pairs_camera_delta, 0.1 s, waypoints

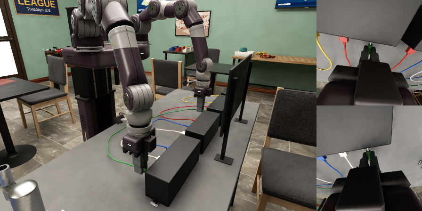R -52 185 578, -1 92 39, -52 33 -79, 11. L 217 17 989, -1 93 37, -51 31 -80, 11. Base. Camera 439, 1 -93 -38

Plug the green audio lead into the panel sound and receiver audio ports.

R: position x=+2 y=+0 z=-2 grip=-11 | L: position x=+1 y=+1 z=+0 rotation rx=+0.0 ry=+0.2 rz=+0.1 grip=-11 | base forward=+0 left=-1 turn_left=+0.0
